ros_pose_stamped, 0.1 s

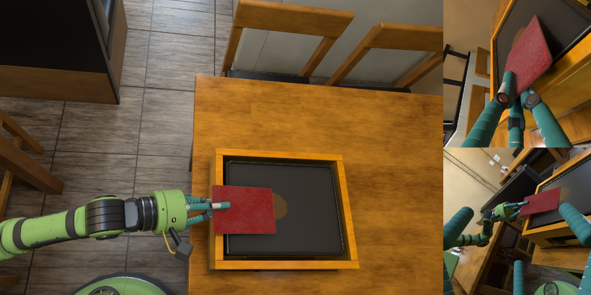R 495 -191 257, 22 97 -7, 93 -23 -29, 102. L 509 101 138, 78 -56 -28, -61 -61 -51, 8. Camera 356 87 773, 36 16 -92, 70 -70 15
right_pose: {position: {x: 0.4950, y: -0.1915, z: 0.2565}, orientation: {x: -0.633, y: -0.366, z: -0.463, w: 0.501}}
right_gripper: {position: 0.1019}
left_pose: {position: {x: 0.5089, y: 0.1010, z: 0.1383}, orientation: {x: 0.664, y: -0.444, z: 0.601, w: 0.017}}
left_gripper: {position: 0.0077}

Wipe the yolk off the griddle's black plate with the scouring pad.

right_pose: {position: {x: 0.4952, y: -0.1911, z: 0.2565}, orientation: {x: -0.633, y: -0.366, z: -0.463, w: 0.501}}
left_pose: {position: {x: 0.5051, y: 0.1049, z: 0.1343}, orientation: {x: 0.671, y: -0.447, z: 0.592, w: 0.016}}
left_gripper: {position: 0.0044}
